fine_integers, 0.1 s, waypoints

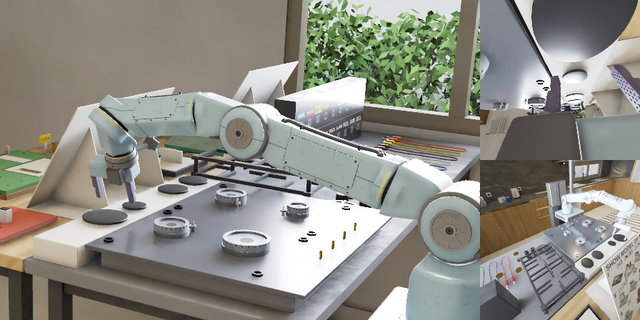R 784 -131 93, 1 -35 -94, 100 5 0, 71. Base. Camera -151 1263 585, 42 -88 -23, -89 -45 5
78375,-13055,9287,19677,20764,-3635,7077,0,0,0

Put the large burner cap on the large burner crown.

78324,-13055,7994,19807,20825,-3508,7129,-14,-27,1
